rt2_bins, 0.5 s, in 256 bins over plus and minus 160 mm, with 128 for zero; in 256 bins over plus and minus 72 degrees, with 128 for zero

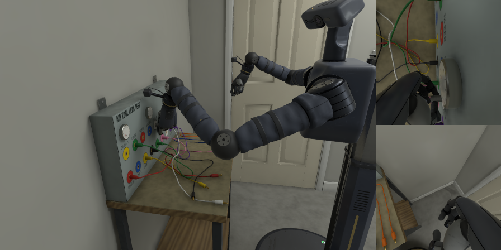R 463 -304 1051, -8 52 -85, 70 -58 -42, 11, tips 17 28 106, 17 66 108, 6 43 74, -10 40 66, -22 39 60. L 698 186 1021, 71 -49 -50, 29 -45 85, 0, tips 10 -40 103, 18 -61 107, 6 -45 63, -10 -44 56, -22 -42 51. Base. Camera 170 988 1369, 40 -85 -35, -91 -41 -5

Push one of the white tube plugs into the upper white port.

0 128 128 128 128 128 128 226 128 128 128 128 128 128 128 128 128 128 128 128 128 128 128 112 127 130 129 129 124 220 125 156 144 122 100 144 128 128 135 128 131 137 128 130 133 128 128 128
